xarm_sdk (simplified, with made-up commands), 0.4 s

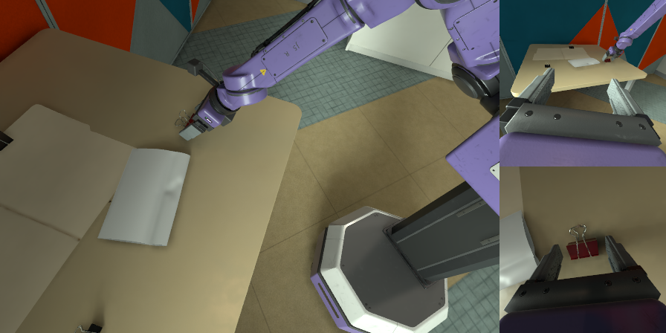R 565 -522 23, 40 -41 -82, -72 -69 0, 76. L 512 110 188, 42 -90 -7, -90 -42 -9, 94. Camera 699 -75 581, -31 -42 -85, -89 45 10
right.set_servo_cartesian([564.5, -522.3, 23.3, -179.8, -34.9, -46.3])
right.set_gripper_position(690)
left.set_servo_cartesian([512.0, 109.6, 188.2, -126.5, -83.2, -118.6])
left.set_gripper_position(850)

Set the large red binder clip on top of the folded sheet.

right.set_servo_cartesian([564.6, -522.3, 22.2, -179.8, -34.9, -46.3])
right.set_gripper_position(627)
left.set_servo_cartesian([511.9, 109.5, 188.2, -126.3, -83.2, -118.7])
